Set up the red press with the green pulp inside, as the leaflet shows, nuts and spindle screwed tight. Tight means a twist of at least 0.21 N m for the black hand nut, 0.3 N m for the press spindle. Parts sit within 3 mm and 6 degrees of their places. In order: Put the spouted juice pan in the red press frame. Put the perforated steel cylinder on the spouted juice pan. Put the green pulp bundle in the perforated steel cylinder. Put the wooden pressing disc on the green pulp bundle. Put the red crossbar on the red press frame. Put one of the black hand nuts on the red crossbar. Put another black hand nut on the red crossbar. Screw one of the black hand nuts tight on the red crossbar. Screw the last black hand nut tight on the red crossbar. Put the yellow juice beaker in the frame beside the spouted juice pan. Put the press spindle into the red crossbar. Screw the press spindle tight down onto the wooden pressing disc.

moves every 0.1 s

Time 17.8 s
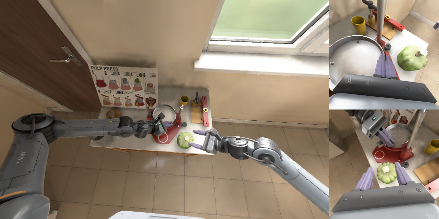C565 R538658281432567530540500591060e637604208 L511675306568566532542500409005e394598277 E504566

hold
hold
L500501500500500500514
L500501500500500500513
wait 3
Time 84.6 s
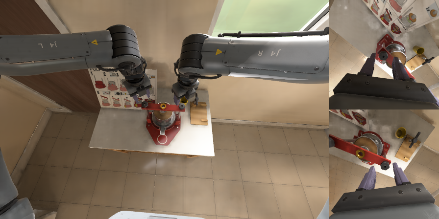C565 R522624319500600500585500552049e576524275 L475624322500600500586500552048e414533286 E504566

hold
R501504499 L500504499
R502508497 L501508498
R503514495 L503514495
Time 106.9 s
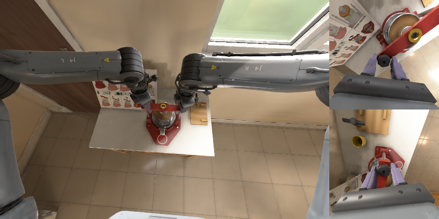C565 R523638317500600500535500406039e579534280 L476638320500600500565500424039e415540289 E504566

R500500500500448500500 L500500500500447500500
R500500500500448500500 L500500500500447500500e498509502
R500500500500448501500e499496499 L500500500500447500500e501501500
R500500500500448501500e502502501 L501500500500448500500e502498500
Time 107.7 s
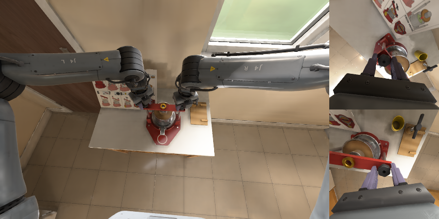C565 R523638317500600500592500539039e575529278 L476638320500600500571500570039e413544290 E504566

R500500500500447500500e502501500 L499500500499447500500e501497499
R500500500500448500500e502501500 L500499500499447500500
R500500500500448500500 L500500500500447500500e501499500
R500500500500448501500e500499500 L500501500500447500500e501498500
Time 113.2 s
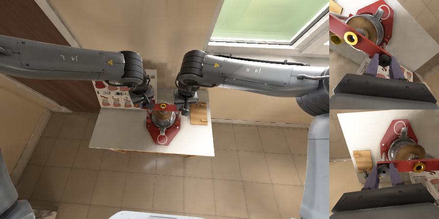C565 R523638316500600500400500493031e584546282 L476638320500600500407500462031e422527285 E504566

hold
R500500500
hold
R500499500500496500500 L500499501500496500500
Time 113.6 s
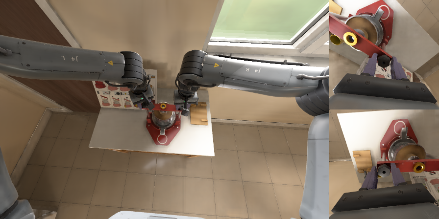C565 R523638317500600500400500493039e584546282 L476638320500600500407500462039e422528285 E504566

R500500500500477500500 L500499501500477500500
R500501500500458500500e497491498 L501500500500457500500
R500500500500450500500 L500500500500448500500
R500499500500448500500e496487497 L500500500500447500500
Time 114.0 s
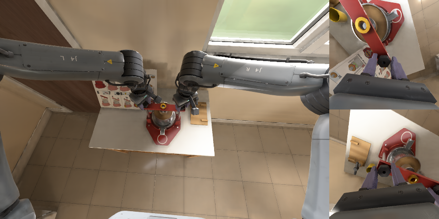C565 R524638317500600500418500443039e583543282 L476638320500600500441500419039e420531287 E504566

R500500500500447500500 L500500500500447500500
R500500500500447500500 L500500500500447500500
R500500500500448500500e494486497 L500501500500447500500e495510503
R500500500500448500500 L500500500500447500500
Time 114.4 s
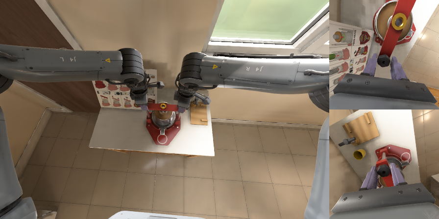C565 R523638316500600500485500401039e581537280 L476638320500600500519500402039e417537288 E504566

R500500500500448500500 L500500500500447500500
R500500500500448500500e492487496 L500500500500447500500
R500499500500448500500 L500500500500448500500
R500500500500448500500 L500500500500447500500e497509502
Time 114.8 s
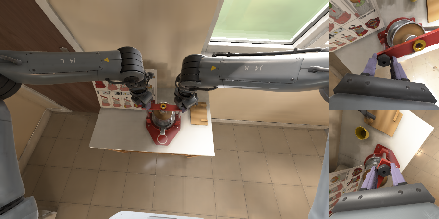C565 R523638317500600500561500421039e577531279 L476638320500600500585500447039e414542289 E504566

R500500500500448500500e496494498 L500500500500447500500
R500500500500448500500e499498499 L500501500500447500500e501500500
R500500500500448500500e501501500 L500500500500447500500
R500500500500448500500 L500499500500447500500e501502501
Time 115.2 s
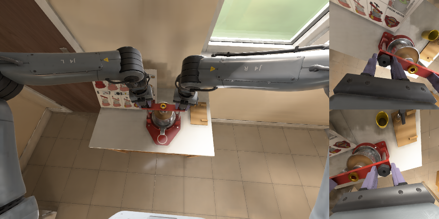C565 R523638317500600500599500490039e576530278 L476638320500600500597499526039e413543289 E504566

R500500500500448500500e500499500 L500500500499447500500e502498500
R500500500500448500500e503504501 L500500500499447500500
R500500500500448500500 L500500500500447500500e501500500
R500500500500447500500e500499500 L500500500500447500500e502497500
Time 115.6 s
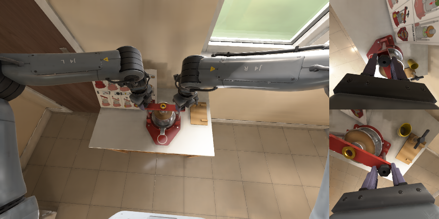C565 R523638316500600500576500565039e575529278 L476638320500600500547500589039e413543290 E504566

R500500500500447500500e502502501 L500500500500447500500
R501500500500448500500e502503501 L500501500500447500500e501500500
R500500500500448500500 L500500500499447500500
R500500500500448500500e500499500 L500499500499447500500e500503500
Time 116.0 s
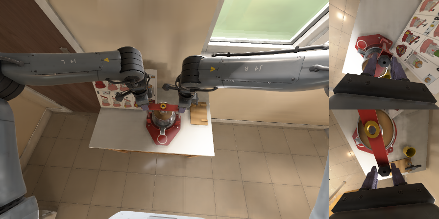C565 R523638317500600500505500600039e576529278 L476638320500600500467500594039e413544290 E504566

R500500500500448500500e501501500 L500500500500447500500e502496499
R500500500499448500500e501501500 L500501500500447500500
R500500500500448500500 L500500500500447500500
R500500500500451500500 L500500500500451500500e498509502
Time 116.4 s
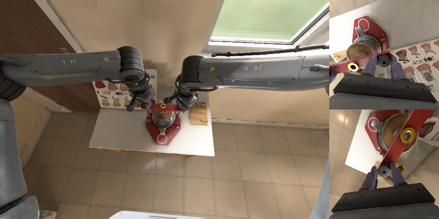C565 R523638316500600500432500573039e575529278 L476638320500600500408500540039e413545290 E504566

R500500500500470500500 L500500500500470500500
R500500500500490500500
L500500500500499500500
R500500500500501500461 L500500500500500500461
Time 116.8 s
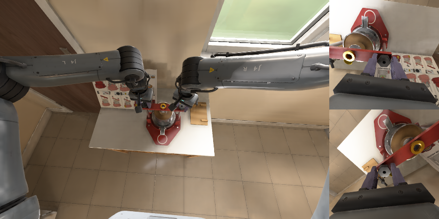C565 R523638316500600500414500552039e574527277 L476638320500600500401500514039e413546290 E504566

hold
hold
hold
hold
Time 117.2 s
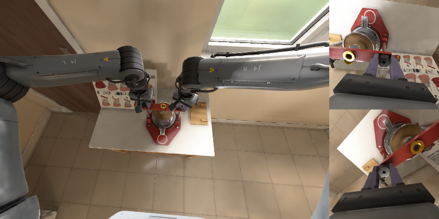C565 R523638317500600500415500552031e574527277 L476638320500600500401500514032e413546290 E504566

hold
R500500500500503500500 L500500500500504500500
R500500500500522500500 L500500500500523500500
R500500500500543500500 L500500500500543500500e503490498
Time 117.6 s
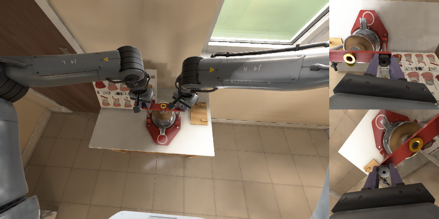C565 R523638317500600500423500564031e575528278 L476638320500600500404500530031e413546290 E504566

R500500500500551500500 L500500500500551500500
R500500500500552500500 L500500500500552500500
R500500500500552500500 L500500500500553500500e505489498
R501500500500552500500 L500500500500554500500
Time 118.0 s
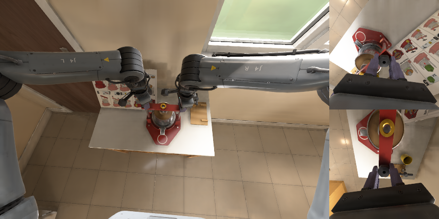C565 R523638317500600500493500600031e579534280 L476638320500600500455500589031e415541289 E504566

R501500500500552500500 L500500500500553500500
R501500499500552500500 L500500500500553500500e506490498
R500500499500552500500 L500500500500553500500
R500500499500552500500 L500500500500553500500e507487497
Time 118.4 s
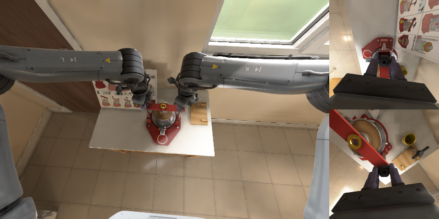C565 R523638317500600500567500574031e582540281 L476638320500600500535500594031e417537288 E504566

R500500499500552500500 L500500500500553500500
R500500499500553500500e505508501 L500500500500553500500
R500500499500552500500e502502500 L500500500500553500500e502497499
R500500499500552500500e501501500 L500500500500553500500
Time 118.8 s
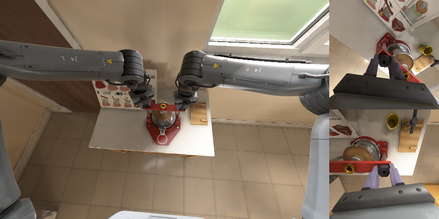C565 R523638317500600500600500503031e583544282 L476638320500600500592500538031e419533287 E504566

R500500499500552500500e500498499 L500500500500553500500e498503501
R500500499500552500500e500497499 L500500500500553500500
R500500499500552500500e501501500 L500500500500553499500e499500500
R500500499500552500500e500499500 L500500500500553499500
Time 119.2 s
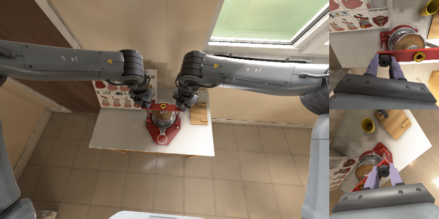C565 R524639317500600500571500429031e583544282 L476638320500600500591500458031e419532287 E504566

R499500499500552500500 L500500500500553499500e498502500
R499500499500552500500e499500500 L500500500500553499500
R499500499500552500500e500498500 L500500500500553499500e499501500
R499500499500552500500e500498500 L500501500500553499500e497502500
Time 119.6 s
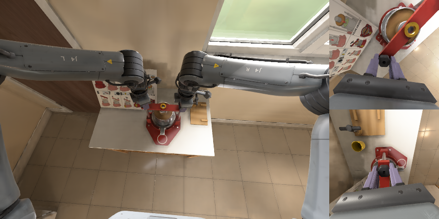C565 R524639317500600500498500400031e583544282 L476638320500600500532500405031e419532287 E504566

R499500500500553500500e500499500 L500501499500553499500e498502500
R499500500500553500500e500501500 L500501499500553500500e499501500
R499500500500552500500e499499500 L500501500500553500500e499503501
R499500500500552500500 L500501500500554500500e500502501
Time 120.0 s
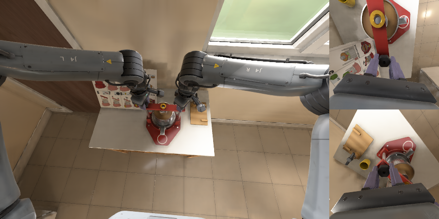C565 R523638317500600500427500432031e583544282 L476638320500600500453500412031e419533287 E504566

R500500500500554500500 L500501500500554500500
R500500500500551500500e503510502 L500501500500551500500
R500500500500532500500 L500501500500533500500
L500500499
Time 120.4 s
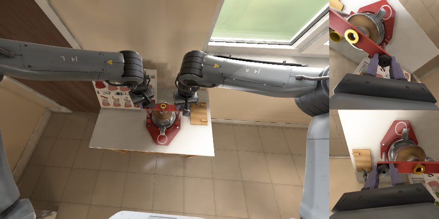C565 R523639317500600500400500490031e584547282 L476638320500600500409500459032e420530286 E504566

hold
L500500499500502500500
hold
L500500499500501500514
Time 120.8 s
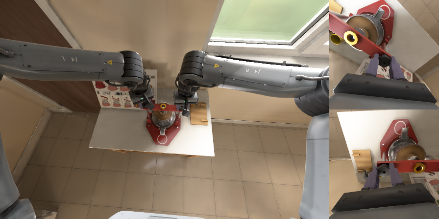C565 R523639317500600500400500492031e584547282 L476638320500600500408500461032e420530286 E504566

hold
hold
hold
hold
L500500500
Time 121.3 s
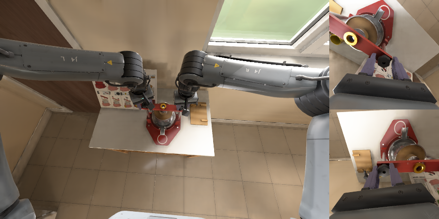C565 R523639317500600500400500492031e584547282 L476639320500600500408500462046e420530286 E504566

R500500500500502500515 L500499501
L500493500
R500500500500499500500 L500486500500500500524
R500500500500485500500 L497480500500498500500
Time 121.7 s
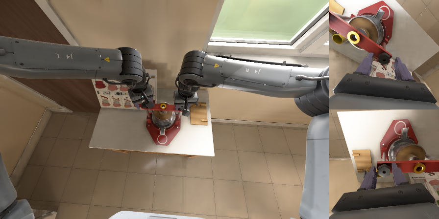C565 R523639317500600500401500487046e584547282 L476634320500600500408500461067e420528285 E504566

R500500500500471500500 L492478498500495500500
R500500500500465500500e497491498 L478482495500490500500
R500500499500464500500 L464491493499486500500
R499500499500463500500 L456500491499485500500
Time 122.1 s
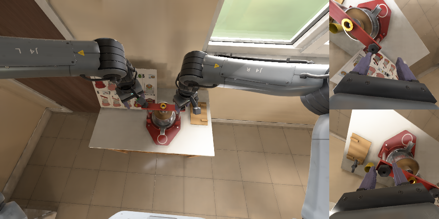C565 R523638317500600500421500438046e584544282 L464627317501600500416500446070e410525280 E504566

R499499500500466500500 L454506490500484500500
R500493500499479500500 L453511489500483501500e456519486
R501485500499492500532 L454514489500483500500e454530486
R502476504500496499500e496482495 L455517490500483500500e458527483
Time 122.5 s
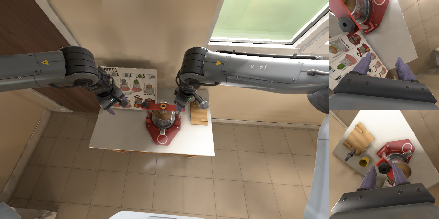C565 R524634317500600499441499419046e583540281 L443633313501600500432501426070e390533273 E504566

R503471508499494498500 L455518490500483501500
R506477521498490496500 L456519490500484501500
R510488532497487495500 L458520490500484500500
R512503537497485495500 L463518491500486500500e474523479
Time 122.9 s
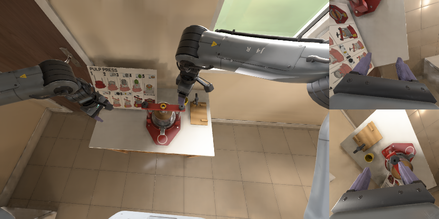C565 R527626328506600497456500410078e576534280 L424641308500600500453500412070e376542264 E504566

R513516538498484495500 L471515493500488500500e480521483
R513527534498484494500 L480511495500492500500e488512488
R511533529499484494500 L488506497500496500500e494506493
R509537524499484494500 L494502499500498501500e497503497
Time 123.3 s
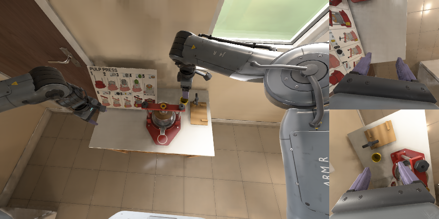C565 R532638342515599496479499402078e561541284 L416645306500600500463500407070e369548258 E504566

R509539520500484493500
R508542517501484493500e478535506 L500500500500500500500
R506543514500484494500e483541505
R505544511500484494500e485544504
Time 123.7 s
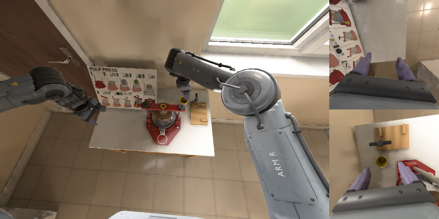C565 R535656349525597500504499400078e550557287 L416645306500600500463500407070e369548257 E504566

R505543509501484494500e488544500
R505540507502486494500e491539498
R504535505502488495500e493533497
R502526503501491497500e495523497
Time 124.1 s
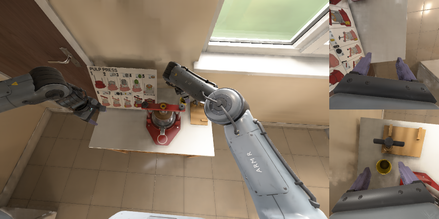C565 R537672352532595507525499403078e544575286 L416646306500600500463500407070e369549257 E504566

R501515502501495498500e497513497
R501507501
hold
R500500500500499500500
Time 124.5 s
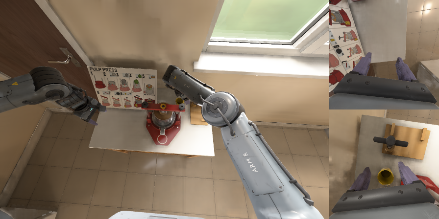C565 R537675352533594509528500404078e544578286 L416646306500600500463500407070e369549257 E504566

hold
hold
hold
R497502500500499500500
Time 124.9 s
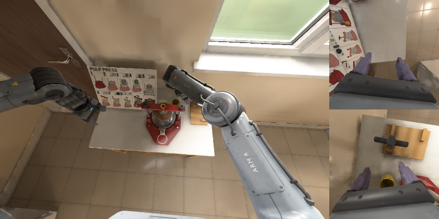C565 R537675352533594509528500404078e544578286 L416646306500600500463500407070e369549257 E504566

R492504499500496500500
R483507497500492500500e497505498
R478510496501490500500
R481516496500491500500
